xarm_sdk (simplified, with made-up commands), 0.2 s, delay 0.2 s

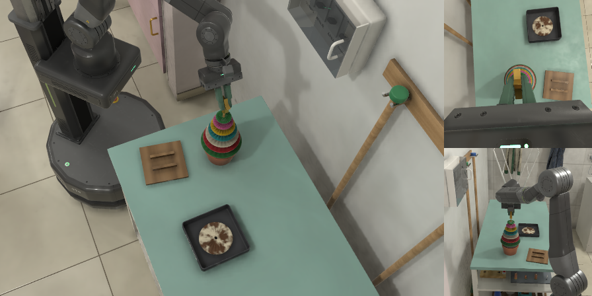R 612 -129 292, 34 -29 -89, -65 -76 0, 12. Base. Camera 887 -887 1454, -17 47 -87, 91 42 5
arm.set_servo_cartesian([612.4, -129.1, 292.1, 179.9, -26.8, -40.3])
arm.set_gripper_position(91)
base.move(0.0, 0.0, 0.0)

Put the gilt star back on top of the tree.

arm.set_servo_cartesian([612.6, -130.0, 281.0, 179.9, -26.8, -40.3])
arm.set_gripper_position(65)
base.move(-0.1, 0.1, 0.0)
